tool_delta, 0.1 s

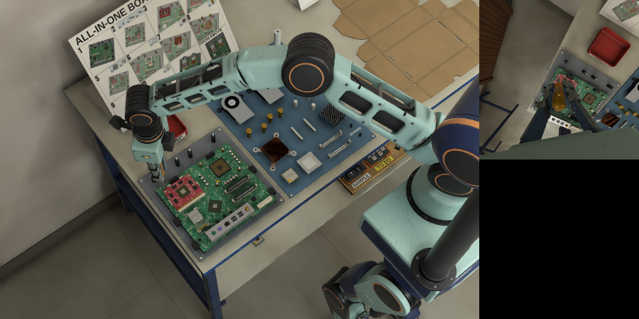R -217 1376 698, 0 100 -1, 15 1 99, 18. Base. Camera 1521, -2 88 47, 100 2 0

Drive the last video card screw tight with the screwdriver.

R501500502500500500482 B500500500
